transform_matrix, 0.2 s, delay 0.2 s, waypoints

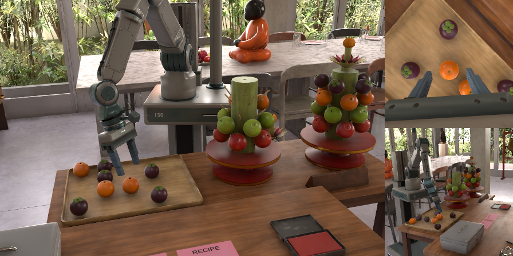R 559 -95 95, 11 25 -96, 92 -38 0, 67. Base. Camera 1507 182 590, -93 -8 -37, -8 100 -2
matrix: 0.366 0.924 0.107 0.559 0.889 -0.381 0.255 -0.095 0.276 0.001 -0.961 0.095; gripper: 0.067
base: 0.000 0.000 0.000

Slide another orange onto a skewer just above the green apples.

matrix: 0.365 0.925 0.107 0.559 0.889 -0.381 0.254 -0.095 0.276 0.002 -0.961 0.055; gripper: 0.066
